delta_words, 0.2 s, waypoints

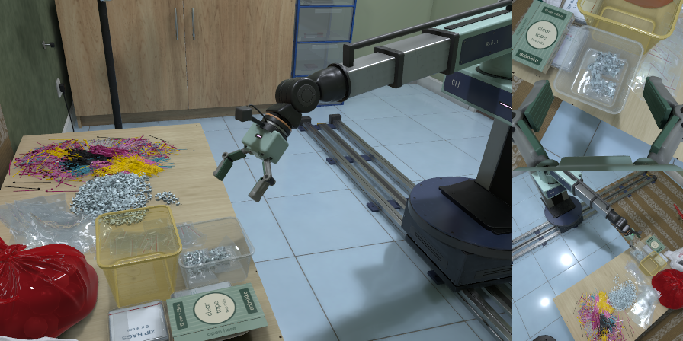R -33 427 726, -54 68 -50, -68 0 74, 96. Camera 598, 1 47 88, 100 -2 0

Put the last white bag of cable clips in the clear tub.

R right 11 up 14 away 11 tipleft 1
